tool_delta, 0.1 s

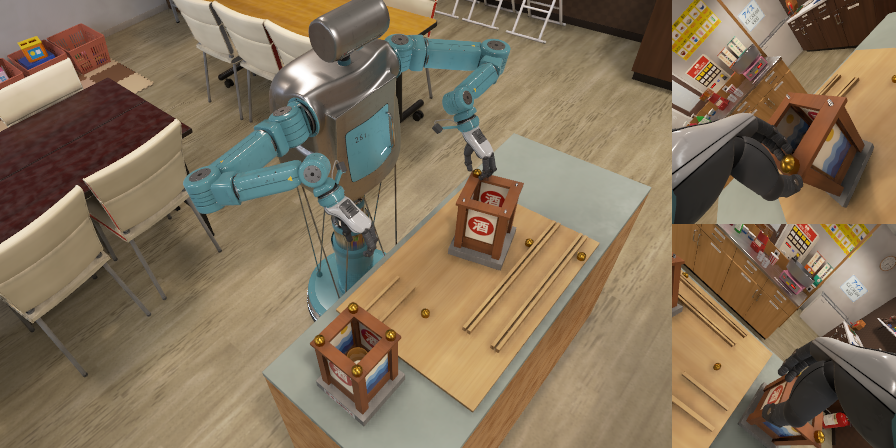R -34 946 822, 0 100 0, 73 0 -68, 46, tips 15 16 124, 21 77 125, 4 77 125. L 327 1047 1169, 0 100 0, -66 0 76, 32, tips 15 -23 124, 23 -71 125, 6 -70 125. Base. Camera 2101, -7 73 68, 100 10 0

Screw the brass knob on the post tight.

R500500500500500500501t500500500i500500500m500500500 L501500501500500443493t500496500i500504500m500505500 B500500500
